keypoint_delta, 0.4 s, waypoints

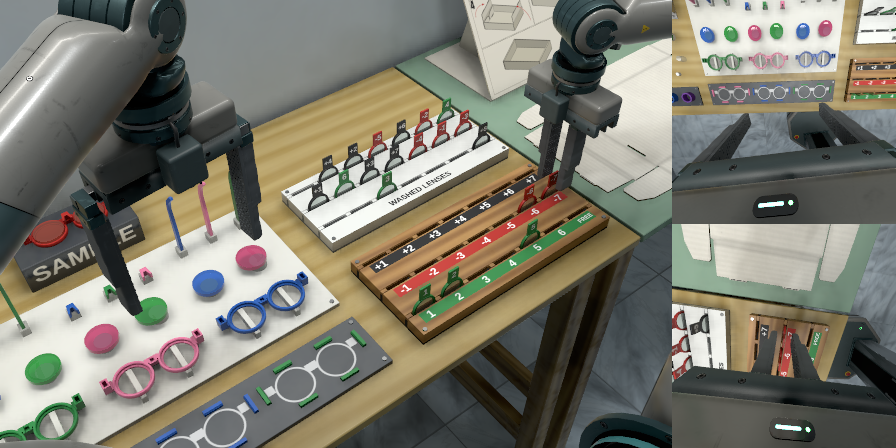R 297 734 836, 0 100 0, 57 0 -82, 26. L -163 508 473, 0 100 0, 75 0 66, 128. Base. Camera 771, -3 70 71, 100 5 0

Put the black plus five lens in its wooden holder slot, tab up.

R480460520500500500500500500 L500500499499500501499500501 B500500500
